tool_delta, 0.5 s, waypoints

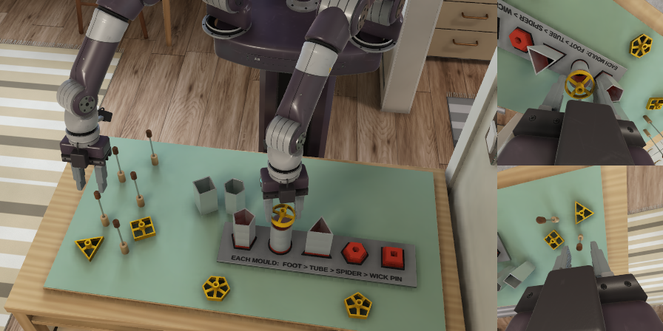R -355 1000 799, -4 97 -22, -99 0 15, 39. L 75 1017 731, 2 99 -12, -99 0 -13, 55. Base. Camera 2018, 0 76 65, 100 0 0

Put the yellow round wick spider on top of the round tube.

R500500500500500500500 L500500501499501500490 B500500500
